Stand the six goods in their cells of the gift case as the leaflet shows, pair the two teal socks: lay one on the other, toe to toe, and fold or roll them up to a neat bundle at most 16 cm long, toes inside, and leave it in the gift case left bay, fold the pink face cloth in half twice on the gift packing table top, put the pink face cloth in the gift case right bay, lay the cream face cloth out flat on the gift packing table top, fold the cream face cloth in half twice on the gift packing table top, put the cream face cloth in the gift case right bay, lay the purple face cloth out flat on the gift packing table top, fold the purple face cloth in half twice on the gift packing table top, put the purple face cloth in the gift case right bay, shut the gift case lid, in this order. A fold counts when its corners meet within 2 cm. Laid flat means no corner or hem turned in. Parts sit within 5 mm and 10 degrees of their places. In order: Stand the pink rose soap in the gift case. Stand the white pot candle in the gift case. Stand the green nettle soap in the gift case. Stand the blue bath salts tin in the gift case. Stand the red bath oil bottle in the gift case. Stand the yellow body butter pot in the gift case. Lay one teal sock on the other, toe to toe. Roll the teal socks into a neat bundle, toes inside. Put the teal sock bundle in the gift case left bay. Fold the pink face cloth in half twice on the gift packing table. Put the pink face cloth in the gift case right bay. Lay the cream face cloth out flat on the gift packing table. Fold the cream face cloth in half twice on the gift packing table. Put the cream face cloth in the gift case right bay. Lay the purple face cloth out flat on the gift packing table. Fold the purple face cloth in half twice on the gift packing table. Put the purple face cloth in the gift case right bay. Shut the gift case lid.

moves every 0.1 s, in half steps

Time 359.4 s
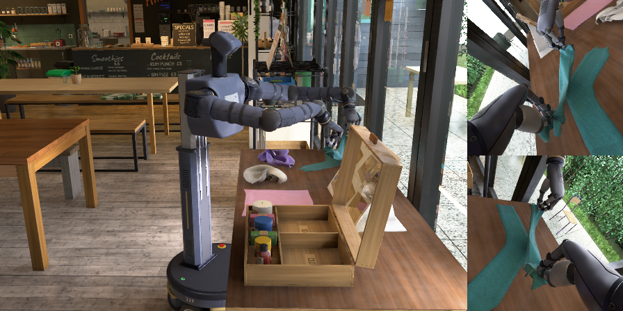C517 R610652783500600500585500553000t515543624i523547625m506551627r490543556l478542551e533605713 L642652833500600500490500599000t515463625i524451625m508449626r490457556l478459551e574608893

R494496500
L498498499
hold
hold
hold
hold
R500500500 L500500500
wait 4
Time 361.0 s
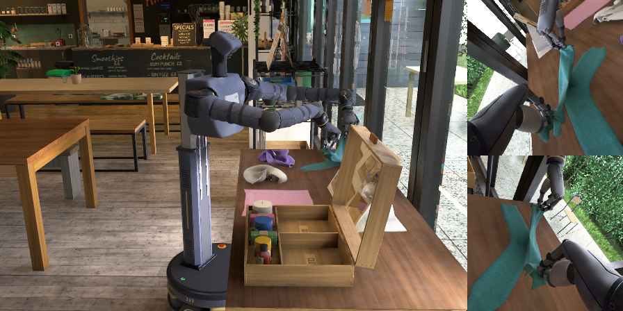C517 R608655784500600500585500553000t515543624i523547625m506551627r490543556l478542551e533605712 L640656834500600500490500599000t515463625i524451625m508449626r490457556l478459551e572608895

R486530510 L485528508
R484532510 L484530510
R483530508 L484530510
R483528508 L484528510
R484528510 L484528510
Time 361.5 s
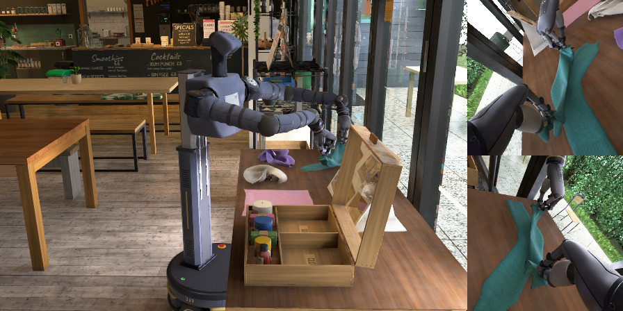C517 R603664787500600500585500553000t515543624i523547625m506551627r490543556l478542551e532610712 L635664836500600500490500599000t515463625i524451625m508449626r490457556l478459551e569609899

R482528511 L482528511
R481528513 L482528511
R482526511 L480528511
R482526511 L480526511
R482524509 L484522510
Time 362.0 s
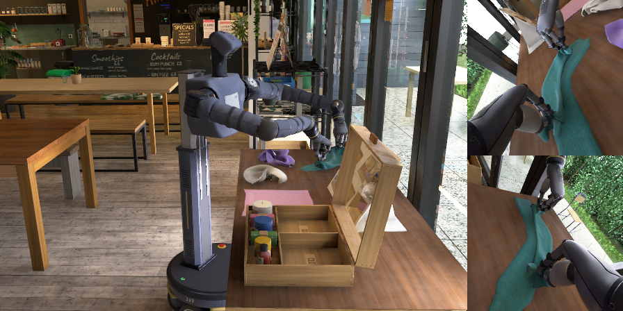C517 R598671790500600500585500553000t515543624i523547625m506551627r490543556l478542551e531614712 L630671839500600500490500599000t515463625i524451625m508449626r490457556l478459551e565608902

R485518508 L487518507
R491512506 L491512504
R495508503 L493508504
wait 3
R500500500
R498500500
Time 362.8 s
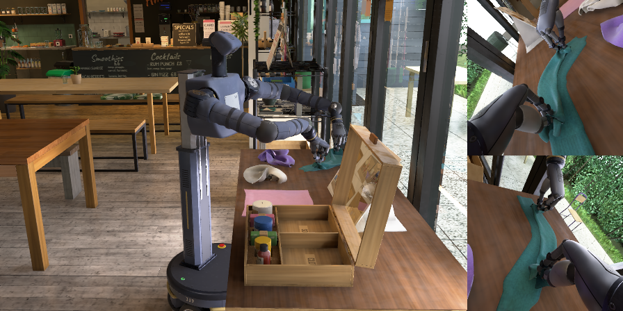C517 R597674791500600500585500553000t515543624i523547625m506551627r490543556l478542551e530616713 L629674840500600500490500599000t515463625i524451625m508449626r490457556l478459551e564608904

R495500503e502494500 L496500501
R493502504 L493502504
R489502507 L489502507
R485504508 L485504508
R483504508 L483504508
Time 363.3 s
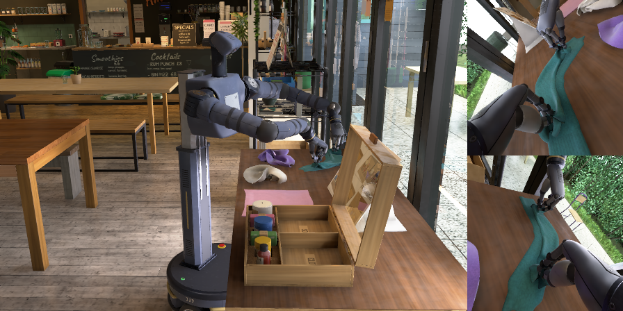C517 R594674792500600500585500553000t515543624i523547625m506551627r490543556l478542551e530616712 L627674842500600500490500599000t515463625i524451625m508449626r490457556l478459551e562607905

R487510507 L487508507
R495516503 L495516503
R500518500 L500520498
R503516497 L503516497
R503512497e495520503 L504512499
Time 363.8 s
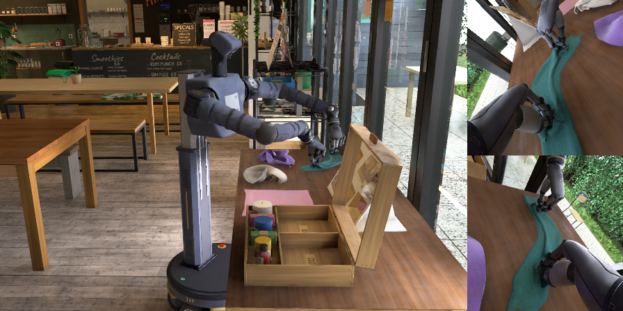C517 R593678793500600500585500553000t515543624i523547625m506551626r490543556l478542551e529619713 L625678842500600500490500599000t515463625i524451625m508449626r490457556l478459551e562607906

R502508500e493526504 L502508500
R500506500e494518501 L500506500
Re496508501
hold
hold
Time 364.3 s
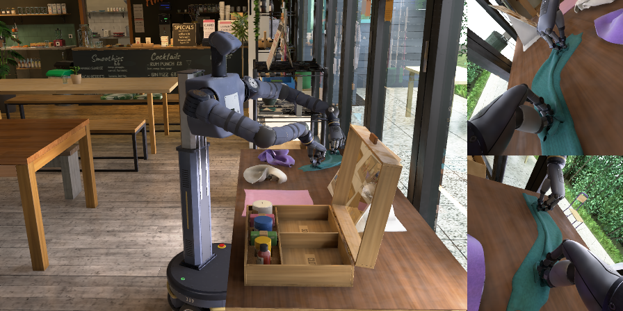C517 R593679793500600500585500553000t515543624i523547625m506550626r490543556l478542551e528622713 L626679842500600500490500599000t515463625i524451625m508449626r490457556l478459551e562608905

hold
R498502499t502518492i498493497m499490494r500500501l500500501 L500504502t502479491i497509496m497509494
R495502497t501499498i502511502m500506498r500499502 L500504506t501496497i500492501m498495498r500501502l500500503
R495502495t500478501i501526502m500524500r500499505l501499504 L500504508t500516500i501475502m500477500r500502507l501502507
R495502495t500473501i502532501m500528500r500498505l501498505 L500502508t500524500i500474501m499474500r500502505l500501505
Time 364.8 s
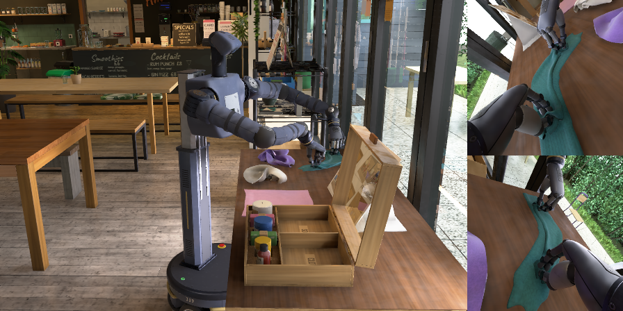C517 R592679792500600500585500553013t515534624i525561626m507563626r490542559l478541553e528623713 L625679843500600500490500599015t515468624i525439627m507437625r490459560l478460556e562608906

R495502495t500471501i499526499m499526499r500499504 L500500506t500528500i500473498m499474499l500501503
R495502495t500485500i498519497m499518498 L500502506t500515499i498479496m498481498r500500502l500500502
R493500496i497512497m499512498r500500502l500500502 L500502506t500506500i498485497m498487499
R493500496t500499500m500502500r500500502 L500500506t500500501i498490498m499492500r500500502
R495500495m501495501r500500502l500500502 L500498506i499496499r500500502l501500501
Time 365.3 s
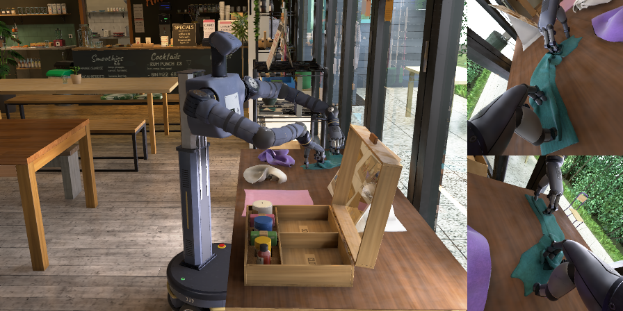C517 R591679791500600500585500553059t515513624i522587623m506586624r490541563l478540558e527623711 L625679845500600500490500599060t515487625i522412623m505412624r490459564l478460558e561607906

R495500495i500500501r500500502 L500500506t500496500i501502501m501496500r500501503l501501501
R493500496i501498501m500495501 L500500506t500490499i501508502m501503501r500500501l501500500
R493500496i501497501m500496500l500499501 L500500506t501483497i501512502m501509500r500500498l500500498
R495500495i501497501r500499501 L498500509t501478495i500514500m500514499l501500497
R495500497i501497501m500497500 L498500509t501485497i500510500m500510499r500500497l501500497
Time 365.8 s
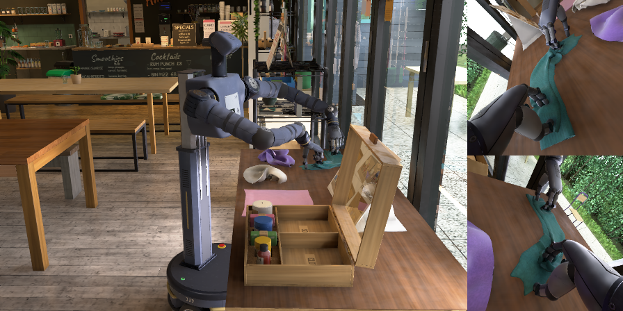C517 R589679790500600500585500553054t515513624i523584625m506580625r490541565l478539559e526623709 L625679847500600500490500599029t516467621i523424624m506421624r490460563l479461557e560606907

R493500498i501497501l501500500 L500500506t500494499m500506500r500500497
R493500496i501497501l501500500 L500500506t499502502l500500498
R493500496 L500500506t499505502r500500497l500500498
R493500496i500498500 L500500506t499505502m500501501l500500498
Rm500500499 L499500504r500499498l500499498
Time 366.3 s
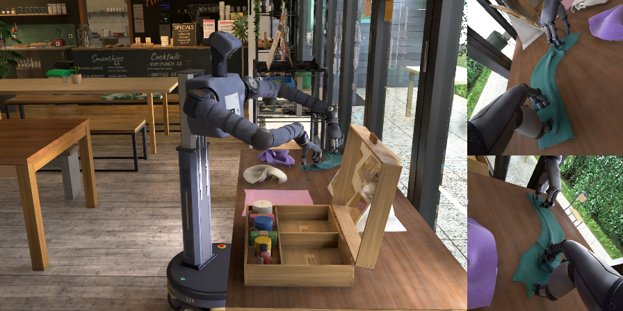C517 R587679789500600500585500553051t515513624i524580626m506579625r490540566l479539559e525623708 L625679849500600500490500599027t515469623i523428625m506425625r490460559l479460554e560606907

Lt500503501m500500501r500498500l500499500
Rm500501500 Lr500499501l500500501
Lt500502501i500500501r500500503l500500502
Lt500502501l501501503
R500494500i500501500 L500494500r500501503
R500486500 L500486500
